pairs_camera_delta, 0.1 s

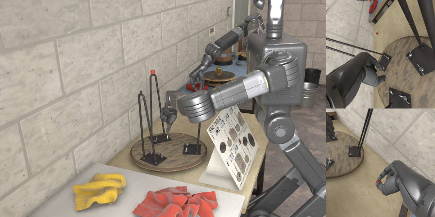R 191 -108 1812, 14 97 22, -96 8 26, 0, tips 15 36 123, 16 55 124, 7 45 63, -10 42 57, -22 42 51. L 25 95 1589, -23 89 38, -6 38 -92, 7, tips 15 -31 124, 15 -62 125, 6 -43 75, -10 -40 66, -21 -39 59. Base. Camera 818, -4 -93 -37

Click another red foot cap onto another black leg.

R: position x=-5 y=-18 z=-58 rotation rx=-3.4 ry=-12.5 rz=-10.2 thumb thumb_x=+3 thumb_y=+16 thumb_z=-6 index index_x=+3 index_y=-15 index_z=-7 middle middle_x=+0 middle_y=+0 middle_z=+1 ring ring_x=+0 ring_y=+0 ring_z=+0 little little_x=+1 little_y=-1 little_z=+1 | L: position x=+0 y=+0 z=+0 grip=+1 thumb thumb_x=+0 thumb_y=+0 thumb_z=+0 index index_x=+0 index_y=-1 index_z=+0 middle middle_x=+0 middle_y=+0 middle_z=+0 ring ring_x=-1 ring_y=+0 ring_z=+0 little little_x=+0 little_y=+0 little_z=+0 | base forward=+0 left=+0 turn_left=+0.0
